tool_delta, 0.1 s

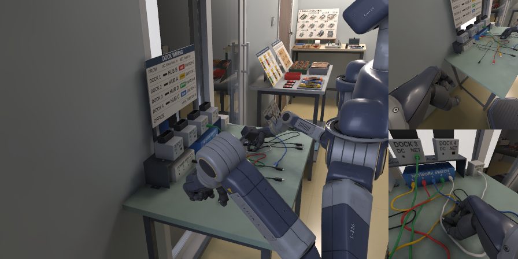R 247 699 1418, -51 82 -26, -45 0 89, 14, tips 15 26 124, 15 67 126, 6 43 75, -10 40 66, -21 39 59. L 29 441 638, 29 93 24, 64 0 -77, 14, tips 15 -26 124, 16 -68 126, 6 -43 74, -10 -41 66, -21 -39 59. Base. Camera 714, -2 38 92, 100 6 0

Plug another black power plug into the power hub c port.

R498500485500500500503t498497500i499501500m500500500r500500500l500500500 L500500500t500500500i500500500m500500500r500500500l500500500
